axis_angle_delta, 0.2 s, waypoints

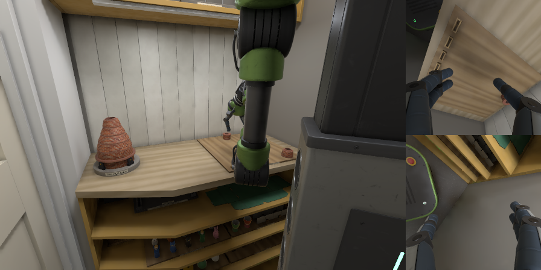R 310 -108 738, 45 8 -89, 89 -4 45, 126, tips 0 -75 146, 12 74 147, -12 74 147. L 413 344 971, 18 0 -98, 31 95 6, 73, tips 0 45 145, 12 -44 146, -12 -45 146. Base. Camera -437 160 1239, 87 37 -32, 39 -92 0

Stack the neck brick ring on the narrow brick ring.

right position: 0.0 0.0 0.0; rotation: 0.92 -0.37 -0.16 0.7; index: 0.0 0.0 0.0; middle: 0.0 0.0 0.0
left position: 3.2 -5.1 -2.0; rotation: 0.00 0.11 -0.99 7.0; gripper: 7.3; thumb: 0.0 0.1 0.0; index: 0.0 -0.1 0.0; middle: 0.0 0.0 0.0
base: 0.0 0.0 0.0
